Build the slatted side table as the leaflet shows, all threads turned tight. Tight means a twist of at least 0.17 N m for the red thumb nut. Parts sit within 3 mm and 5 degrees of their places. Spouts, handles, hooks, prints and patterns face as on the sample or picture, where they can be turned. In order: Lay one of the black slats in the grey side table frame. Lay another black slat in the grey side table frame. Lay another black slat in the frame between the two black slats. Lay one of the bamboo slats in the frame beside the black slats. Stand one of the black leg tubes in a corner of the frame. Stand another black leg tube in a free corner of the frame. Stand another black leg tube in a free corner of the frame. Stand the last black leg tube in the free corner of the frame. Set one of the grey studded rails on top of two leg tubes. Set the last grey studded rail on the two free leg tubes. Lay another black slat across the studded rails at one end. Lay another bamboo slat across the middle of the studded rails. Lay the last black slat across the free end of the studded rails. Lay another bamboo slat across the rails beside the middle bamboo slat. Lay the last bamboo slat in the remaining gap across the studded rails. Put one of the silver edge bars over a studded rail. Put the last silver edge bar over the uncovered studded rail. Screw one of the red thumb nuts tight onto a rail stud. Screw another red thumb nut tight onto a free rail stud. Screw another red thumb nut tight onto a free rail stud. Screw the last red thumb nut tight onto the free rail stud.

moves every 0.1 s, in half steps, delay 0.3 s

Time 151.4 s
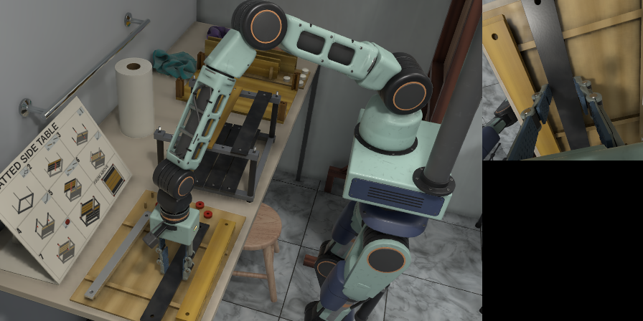C539 R479750458499600500405499531042e518610494

R500490500
R500478500
R500456500
R500436500
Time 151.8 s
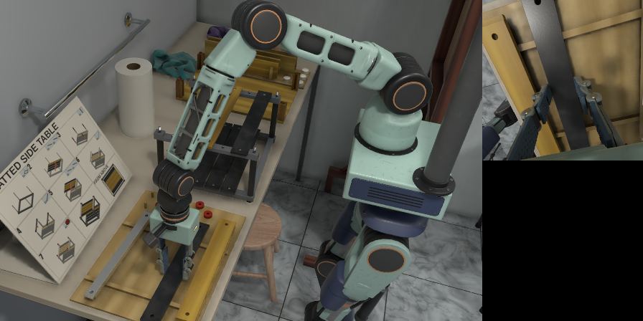C539 R479750458499600500405499531042e518610494

R502416504
R500404509e530444534
R501400522
R500406538
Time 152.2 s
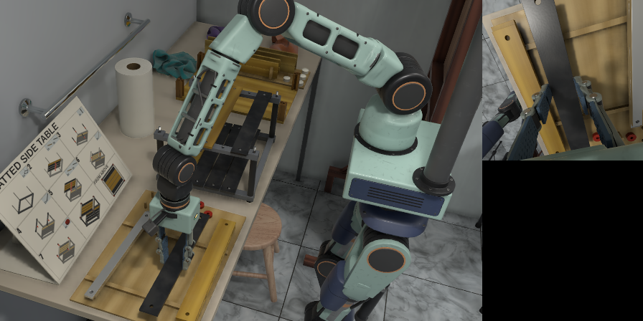C539 R479739458499600500405499531042e521603496

R499418557
R500434572
R499452587
R500466598501498497500
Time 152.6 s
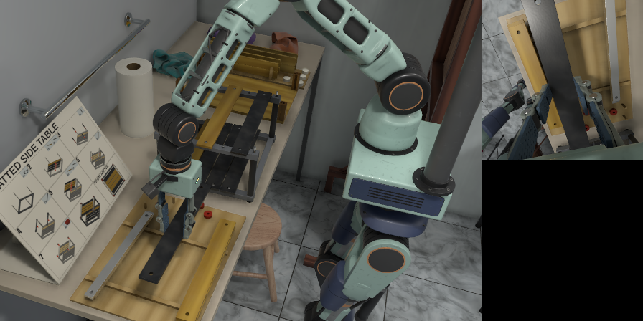C539 R479717464499600500405499531042e529589504

R500480602
R498488603
R497492604
R498492603501498502500
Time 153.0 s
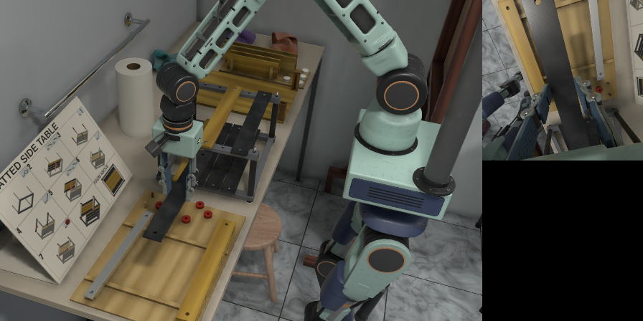C539 R479708481500600500405500531042e537581516

R500492602
R501490604
R498490603502500499500
R498490603502498499500
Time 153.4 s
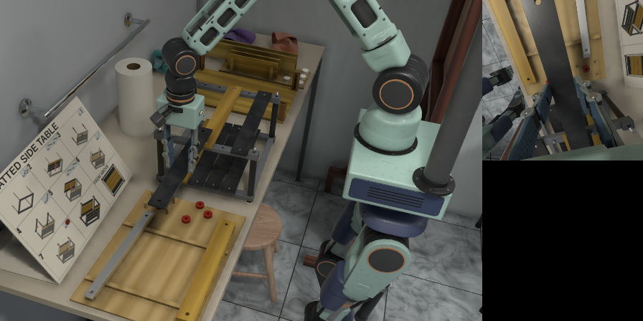C539 R479705507499600500404499529042e543579527

R499492605
R500492602
R499490605
R499490605500498500500
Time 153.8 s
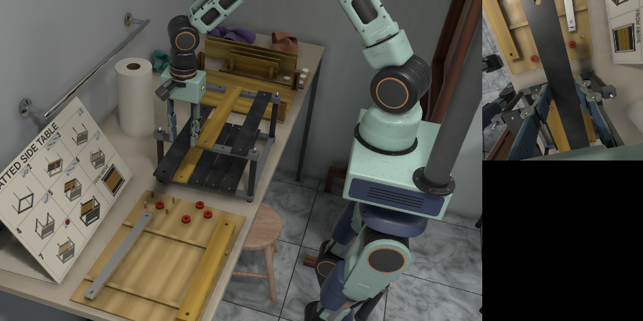C539 R479703530500600500404500529042e548579537

R497490604
R497492601e515520544
R499496596
R501504586
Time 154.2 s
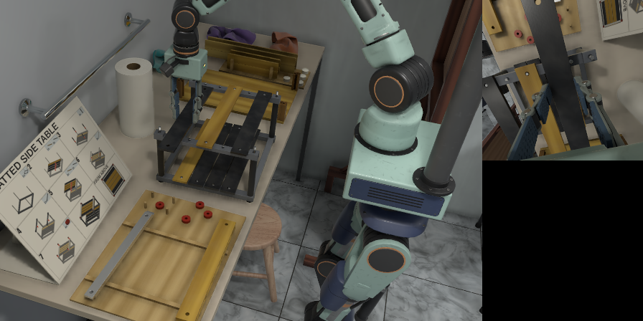C539 R479701553500600500404500528042e552581547

R500524559503498501500
R499542532
R499540512
R498526501
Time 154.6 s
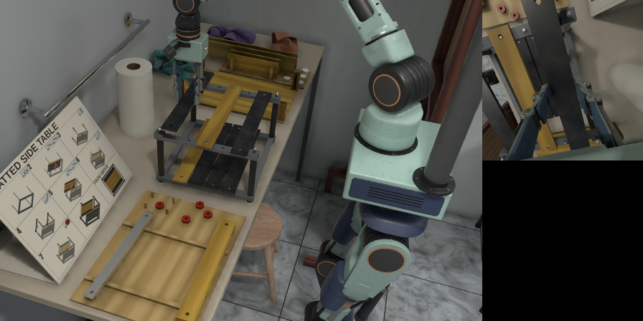C539 R479701573500600500404500527042e554587556

hold
R500502500
hold
hold
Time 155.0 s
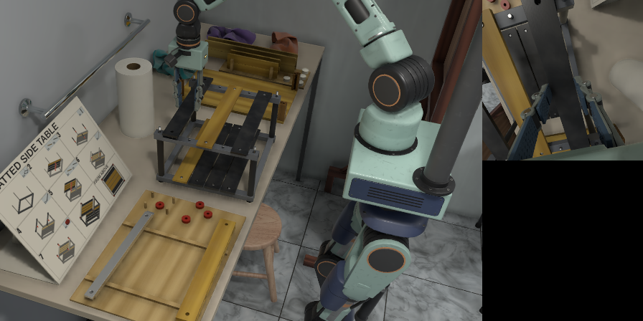C539 R479709576500600501404500527042e551591559

R500504500
R501508502
R501510502
R501510502
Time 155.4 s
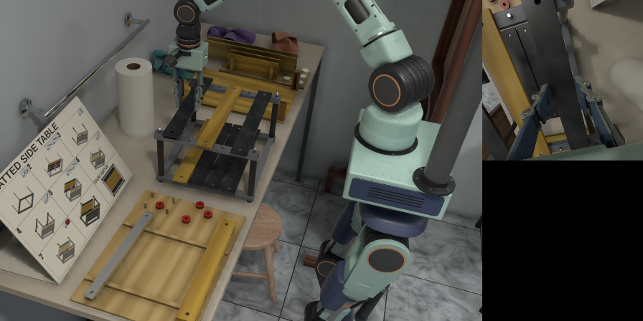C539 R479709576500600501404499527042e551591559

R500508500
R499506498
R499504498
R500502500
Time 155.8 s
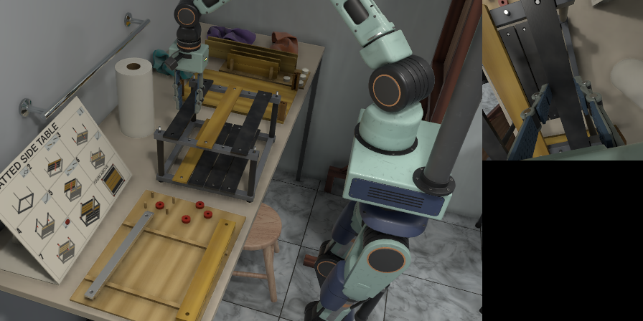C539 R479711576500600501404500527042e551592559

hold
hold
R500502500500500500511
hold
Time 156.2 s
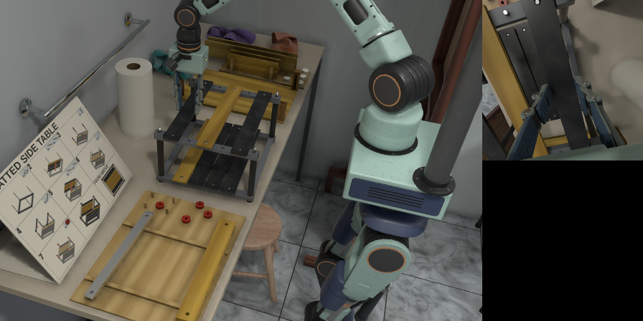C539 R479712576500600500404500527042e551593559

R500500500
hold
hold
hold
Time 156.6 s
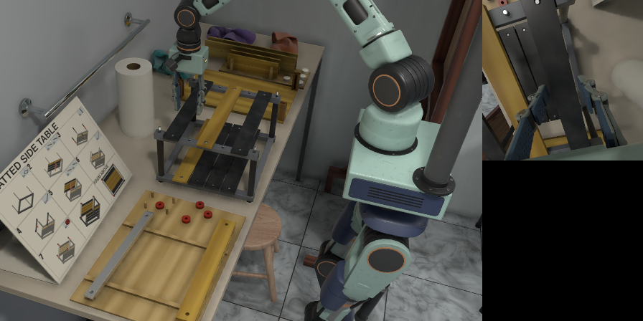C539 R479712576500600500404500527054e551593560

R500490500500500500508
R499478498
R501460493
R504448482
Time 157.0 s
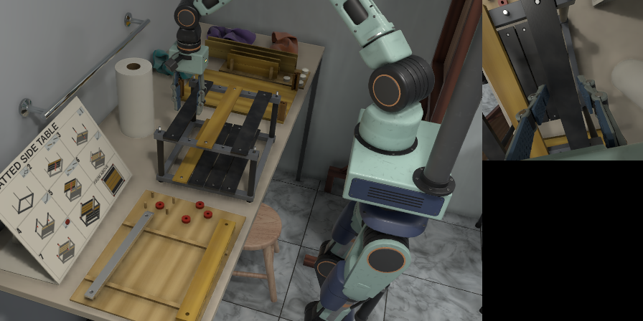C539 R479712576500600500404500527054e551593559

R509458457
R513478432
R513498414
R514514404
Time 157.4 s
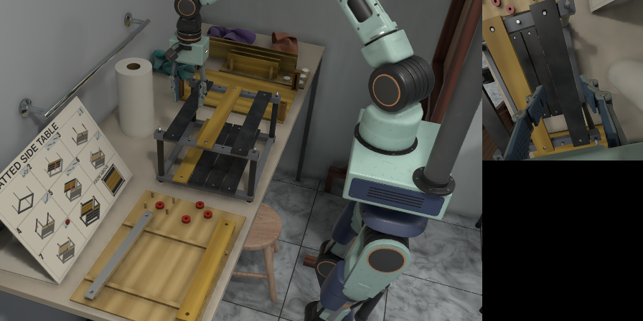C539 R480702573499600500404499527062e553588557

R517520400
R517520400500502500500
R515520401
R515520401
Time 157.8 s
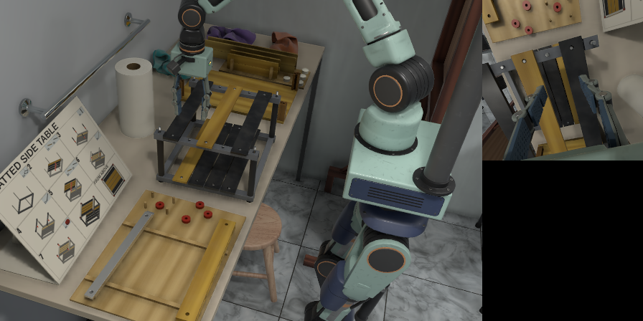C539 R483703553499600501404499527062e554581549

R516520403
R516520403e482498466
R517520400
R517520400
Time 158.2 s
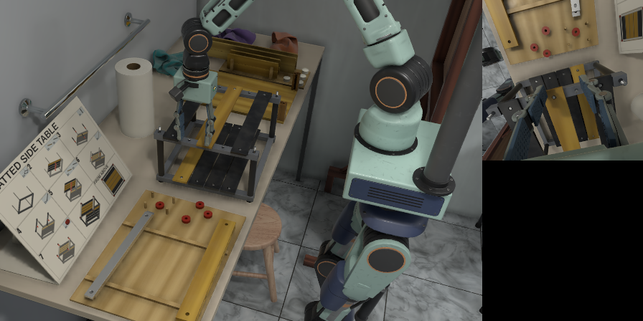C539 R486707531499600501404499528062e551578539

R515520401
R515520401499502498500
R515520401
R517520400
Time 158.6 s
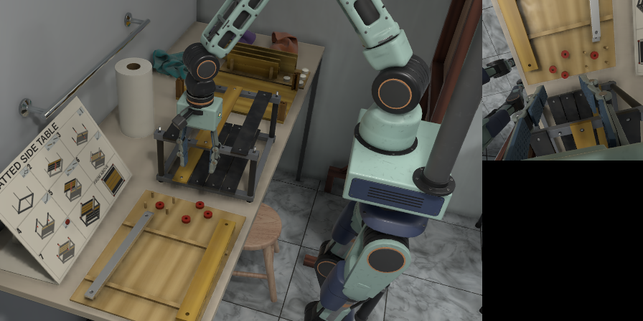C539 R489712509499600501404499528062e547577530

R517518400
R516520403
R516524403
R514530404
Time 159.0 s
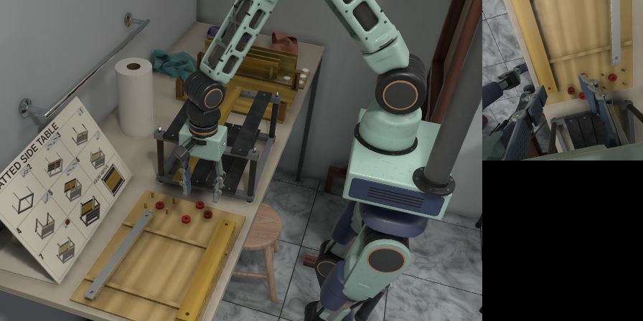C539 R493716487500600501404500528062e541578518

R511548419
R510568438
R507572462
R503564485
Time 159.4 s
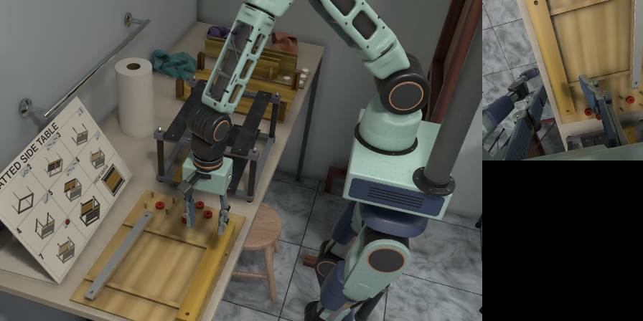C539 R496723466500600501404500528062e536582504

R501546497
R500528500
R500512500498500501500
hold
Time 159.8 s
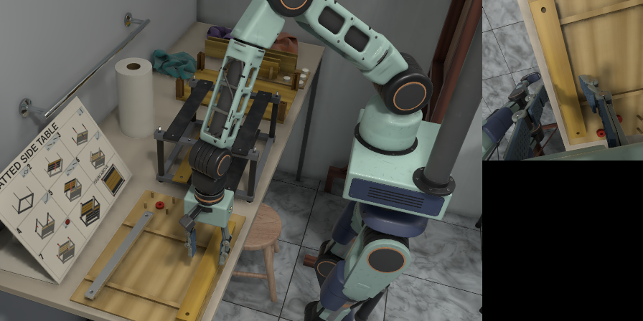C539 R497738459500600501404500528062e528592494

hold
hold
R500508500
R499516498
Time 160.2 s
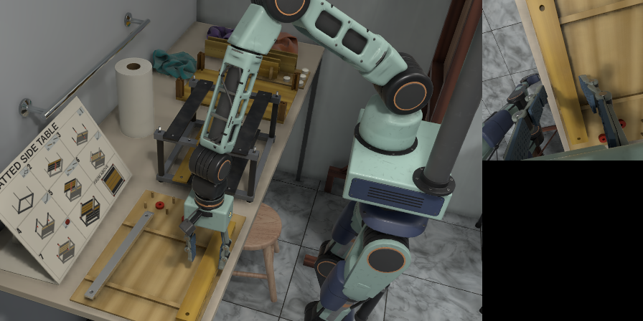C539 R497740459500600500404500528062e527594493

R499526498
R500532500500502500500
R500528500
R500518500
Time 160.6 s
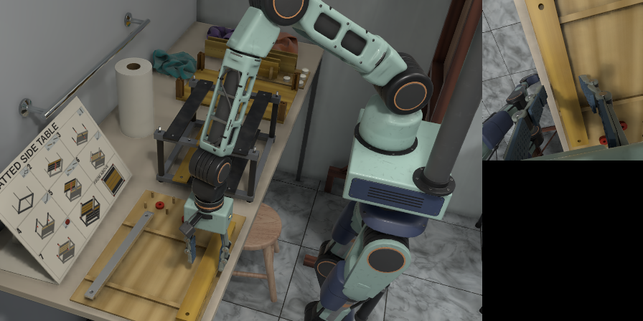C539 R497742459500600500404500528062e526596492

R499508498
hold
hold
hold
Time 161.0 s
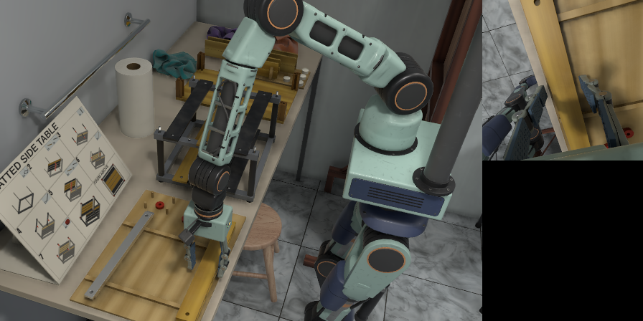C539 R497748459500600500404500529062e524600490

R501500502500500500477
hold
R500500500
hold
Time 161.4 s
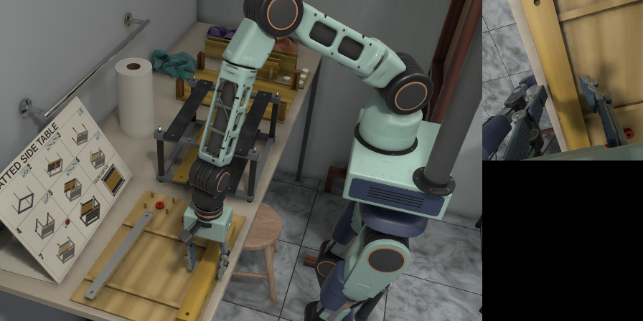C539 R497748459500600500404500529062e524600490

hold
hold
R500500500500500500493
R500500500500500500504
